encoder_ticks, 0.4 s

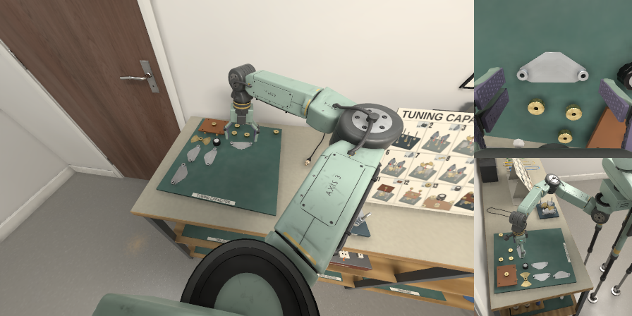R joints 40 108 -90 93 -73 89 47, 756 71 50, 0 0 -100, -11 99 0, 108. Torso joints 586. Base. Camera 234 12 494, 67 10 -74, 15 -99 0
2504,3272,1020,3107,1222,3059,2577,108,586,0,0,2048

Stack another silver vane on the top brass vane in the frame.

2505,3250,997,3121,1198,3033,2583,108,586,0,0,2048
